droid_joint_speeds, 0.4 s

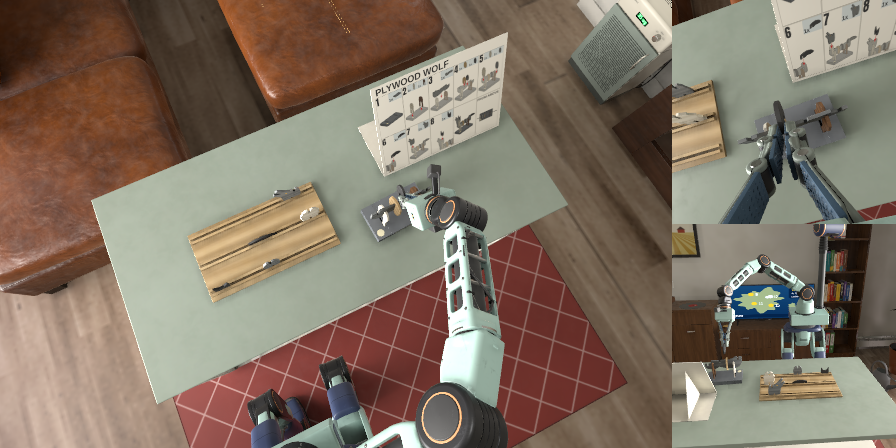R joints 84 53 46 78 -18 43 -43, 484 -498 212, 47 -1 -88, -4 -100 -1, 5. Torso joints 366. Base. Camera 270 -198 1153, 24 -11 -96, -43 -90 0

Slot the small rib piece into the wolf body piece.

[0.05, 0.32, 0.08, -0.35, 0.00, 0.15, -0.43, 1.00, 0.000, 0.000, 0.000, 0.000]
